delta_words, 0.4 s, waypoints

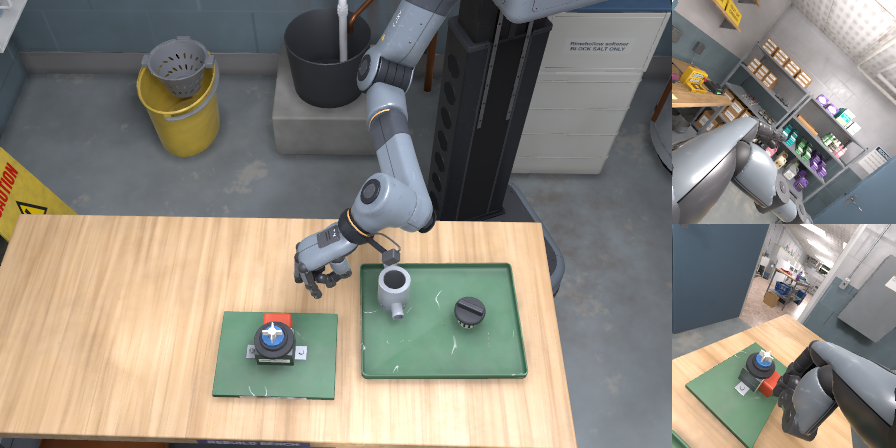R -58 1085 636, -8 98 -16, -98 -10 -14, 0, tips 23 44 81, 24 47 124, 6 44 75, -13 40 67. L 602 726 693, -82 12 -56, -57 2 82, 96, tips 17 13 122, 29 -106 123, 6 -107 125, -18 -107 121. Base. Camera 1222, -2 81 58, 100 2 0

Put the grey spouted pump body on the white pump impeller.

R right 132 down 10 away 77 tipaway 9 ccw 2 tipright 5t500500499i500500500m500500501r500500499 L left 1 down 1 near 1 tipaway 0m500500500
